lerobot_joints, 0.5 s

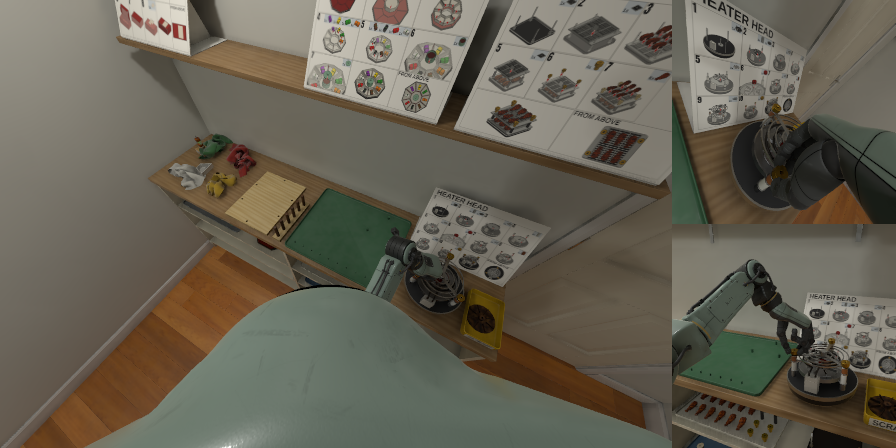R joints 36 0 112 -31 -90 52, 389 -344 1011, 1 -1 -100, -8 -100 1, 15, tips 19 37 148, 31 72 149, 7 71 149, -14 51 67. Torso joints 839. Base. Camera 101 -7 1807, 56 -5 -83, -10 -100 0
{"j1.pos": 36.4, "j2.pos": 0.1, "j3.pos": 112.0, "j4.pos": -30.8, "j5.pos": -89.8, "j6.pos": 52.2, "grip.pos": 13, "thumb_x.pos": 19.3, "thumb_y.pos": 37.1, "thumb_z.pos": 148.1, "index_x.pos": 30.9, "index_y.pos": 71.8, "index_z.pos": 149.3, "middle_x.pos": 7.5, "middle_y.pos": 71.3, "middle_z.pos": 149.4, "ring_x.pos": -13.5, "ring_y.pos": 50.9, "ring_z.pos": 67.4, "t1.pos": 839.1, "forward.pos": 0.0, "left.pos": 0.0, "turn_left.pos": 0.0}

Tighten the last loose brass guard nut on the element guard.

{"j1.pos": 32.6, "j2.pos": 8.9, "j3.pos": 101.5, "j4.pos": -39.2, "j5.pos": -108.3, "j6.pos": 80.1, "grip.pos": 1, "thumb_x.pos": 20.4, "thumb_y.pos": 48.7, "thumb_z.pos": 145.6, "index_x.pos": 29.4, "index_y.pos": 66.8, "index_z.pos": 147.9, "middle_x.pos": 7.4, "middle_y.pos": 65.6, "middle_z.pos": 146.8, "ring_x.pos": -13.5, "ring_y.pos": 51.0, "ring_z.pos": 67.3, "t1.pos": 839.1, "forward.pos": -0.1, "left.pos": 0.0, "turn_left.pos": 0.0}
